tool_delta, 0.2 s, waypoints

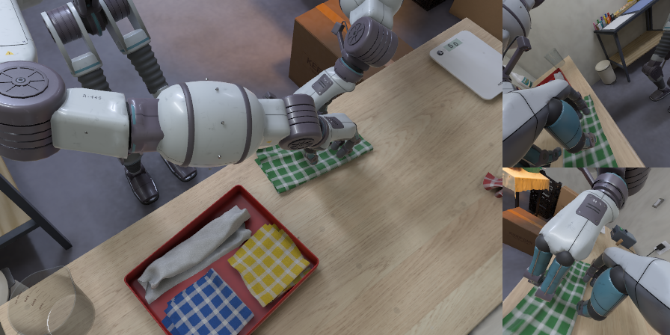R 174 868 542, 0 100 0, 88 0 47, 44, tips 21 26 153, 30 90 154, 6 90 154. L 134 869 628, 0 100 -1, 85 1 52, 43, tips 21 -26 153, 30 -90 155, 6 -90 154. Base. Camera 1790, 0 87 50, 100 0 0

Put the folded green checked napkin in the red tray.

R501504517500501498501t500500500m500499500 L499497516499500502499t500500500i500500500 B500500500
